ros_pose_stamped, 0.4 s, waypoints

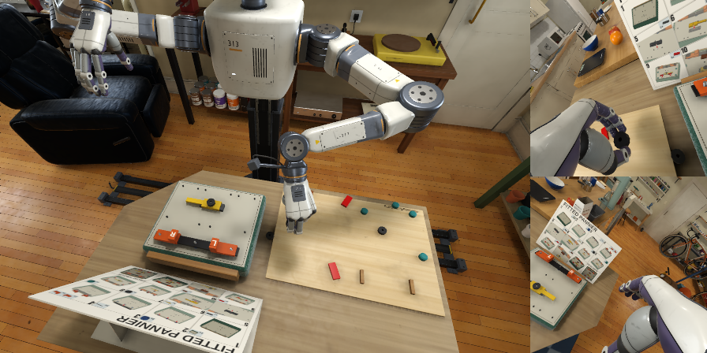R 408 -265 450, 0 0 -100, 100 0 0, 96, tips 15 -12 123, 21 106 124, 4 106 125, -13 107 122, -28 104 102. L 548 213 147, 0 0 -100, -92 -38 0, 19, tips 16 -31 124, 23 -65 125, 6 -65 125, -10 -42 56, -22 -42 51. Base. Camera 889 216 772, -61 -13 -78, -21 98 -1
right_pose: {position: {x: 0.4080, y: -0.2649, z: 0.4504}, orientation: {x: 0.707, y: 0.707, z: -0.001, w: 0.000}}
right_gripper: {position: 0.0960}
right_thumb: {thumb_x: 0.0150, thumb_y: -0.0120, thumb_z: 0.1231}
right_index: {index_x: 0.0211, index_y: 0.1057, index_z: 0.1242}
right_middle: {middle_x: 0.0040, middle_y: 0.1063, middle_z: 0.1253}
right_ring: {ring_x: -0.0125, ring_y: 0.1067, ring_z: 0.1216}
right_little: {little_x: -0.0281, little_y: 0.1044, little_z: 0.1022}
left_pose: {position: {x: 0.5484, y: 0.2132, z: 0.1466}, orientation: {x: 0.831, y: -0.556, z: 0.002, w: 0.001}}
left_gripper: {position: 0.0194}
left_thumb: {thumb_x: 0.0156, thumb_y: -0.0306, thumb_z: 0.1238}
left_index: {index_x: 0.0235, index_y: -0.0653, index_z: 0.1247}
left_middle: {middle_x: 0.0064, middle_y: -0.0648, middle_z: 0.1247}
left_ring: {ring_x: -0.0100, ring_y: -0.0424, ring_z: 0.0559}
left_little: {little_x: -0.0219, little_y: -0.0418, little_z: 0.0508}
base: {forward: 0.0000, left: 0.0000, turn_left: 0.000}

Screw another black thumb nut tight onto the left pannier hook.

right_pose: {position: {x: 0.4076, y: -0.2651, z: 0.4504}, orientation: {x: 0.707, y: 0.707, z: 0.000, w: 0.000}}
left_pose: {position: {x: 0.6136, y: 0.1015, z: 0.1446}, orientation: {x: 0.899, y: -0.438, z: 0.007, w: 0.002}}
left_gripper: {position: 0.0051}
left_thumb: {thumb_x: 0.0163, thumb_y: -0.0420, thumb_z: 0.1204}
left_index: {index_x: 0.0226, index_y: -0.0591, index_z: 0.1230}
left_middle: {middle_x: 0.0062, middle_y: -0.0590, middle_z: 0.1228}
left_ring: {ring_x: -0.0104, ring_y: -0.0419, ring_z: 0.0566}
left_little: {little_x: -0.0216, little_y: -0.0418, little_z: 0.0506}
